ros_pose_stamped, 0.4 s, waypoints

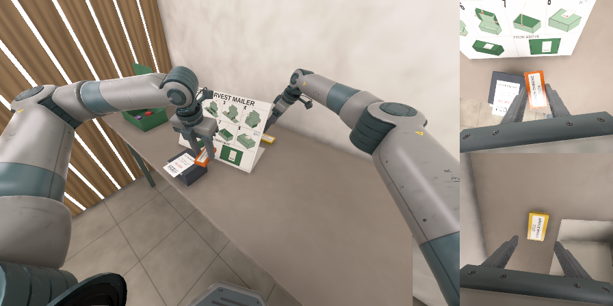R 849 -19 95, 15 34 -93, -92 39 0, 90. L 516 200 147, 20 -4 -98, -18 -98 0, 45. Base. Head 13 42. Camera 138 20 527, 72 17 -67, 23 -97 0
right_pose: {position: {x: 0.8486, y: -0.0192, z: 0.0952}, orientation: {x: -0.543, y: 0.818, z: 0.104, w: 0.160}}
right_gripper: {position: 0.0900}
left_pose: {position: {x: 0.5159, y: 0.2003, z: 0.1474}, orientation: {x: 0.991, y: -0.089, z: 0.104, w: 0.009}}
left_gripper: {position: 0.0446}
base: {forward: 0.0000, left: 0.0000, turn_left: 0.000}
head: {pan: 0.228, tilt: 0.734}

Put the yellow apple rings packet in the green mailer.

right_pose: {position: {x: 0.8516, y: -0.0186, z: 0.0198}, orientation: {x: -0.551, y: 0.813, z: 0.105, w: 0.158}}
left_pose: {position: {x: 0.5155, y: 0.1999, z: 0.1472}, orientation: {x: 0.991, y: -0.089, z: 0.104, w: 0.009}}
left_gripper: {position: 0.0426}
base: {forward: 0.0000, left: 0.0002, turn_left: 0.000}
